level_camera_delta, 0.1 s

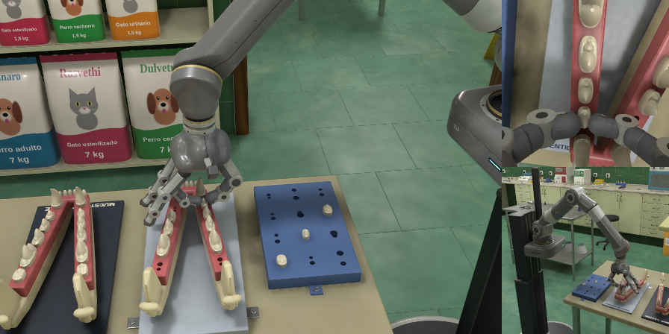R -110 727 883, -3 100 -1, -97 -3 -25, 6, tips 0 -17 158, 30 110 168, 0 13 160, -30 111 168. Base. Camera 1754, -1 59 81, 100 2 0

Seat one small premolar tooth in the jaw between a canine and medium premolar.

R500507500500500500494t500502499i500500500m500496498r500505495 B500500500
